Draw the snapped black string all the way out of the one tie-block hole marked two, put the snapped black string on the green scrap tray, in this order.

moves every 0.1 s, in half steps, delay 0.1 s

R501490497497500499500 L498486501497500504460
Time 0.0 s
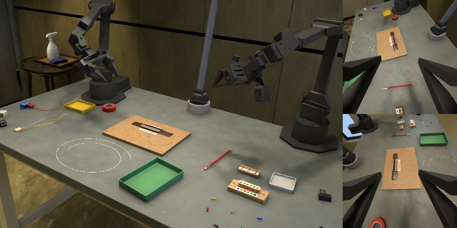C524 R440603548568560458445503416066 L537592507436562545566516573066

L493490504501496506460
L484496508505490509460
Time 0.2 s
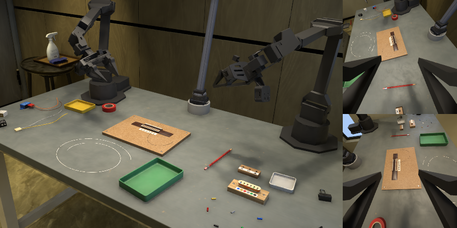C524 R440603548568560458445503416066 L536592507435562544566516573056

L473504514509484513460
L465510519511478517500
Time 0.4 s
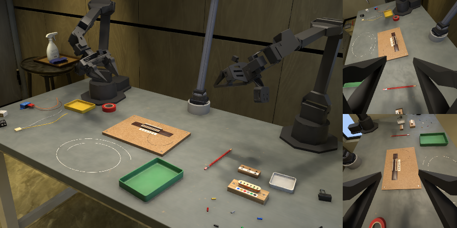C524 R440603548568560458445503416066 L535593508433560543563516576038

L456514523514472518500
L448518525515466519500
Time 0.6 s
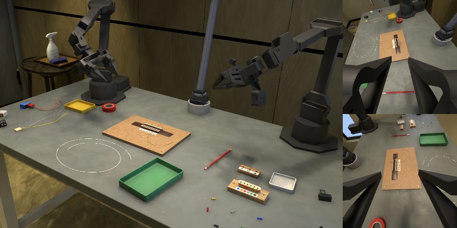C524 R440603548568560458445503416066 L531596509428556541557515581020

L442522528516462518500
L441526529516458517500
